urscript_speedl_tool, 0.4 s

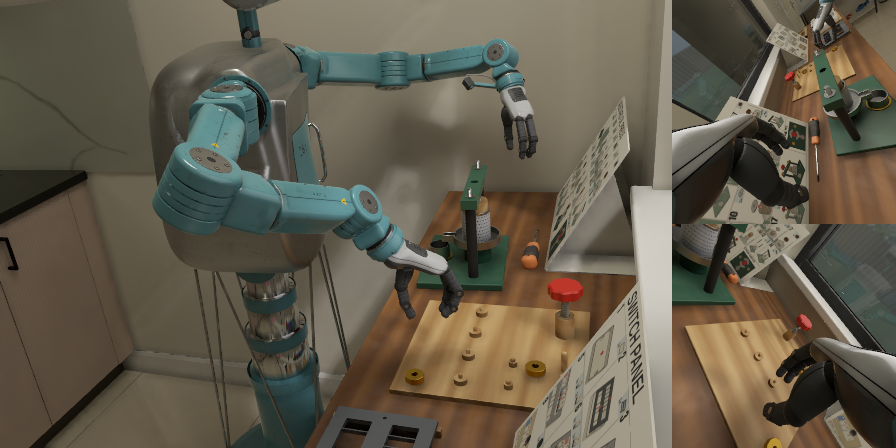R 83 579 966, -1 100 -2, 100 1 2, 41, tips 15 19 124, 24 74 125, 6 75 125. L 361 477 1463, 0 100 0, -23 0 97, 58, tips 15 -10 125, 24 -83 125, 7 -83 126. Base. Camera 680, -5 39 92, 99 12 0

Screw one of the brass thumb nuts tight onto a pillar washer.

speedl(in_tool([-0.136, -0.077, 0.096, -0.01, 0.04, -0.19]), a=5) # right
rq_move(144) # right
set_thumb([0.000, 0.000, 0.000]) # right
set_index([0.000, 0.000, 0.000]) # right
set_middle([0.000, 0.000, 0.000]) # right
speedl(in_tool([0.000, 0.000, 0.000, 0.00, 0.00, 0.00]), a=5) # left
rq_move(101) # left
set_thumb([0.000, 0.000, 0.000]) # left
set_index([0.000, 0.000, 0.000]) # left
set_middle([0.000, 0.000, 0.000]) # left
set_base([0.000, 0.000, 0.000])
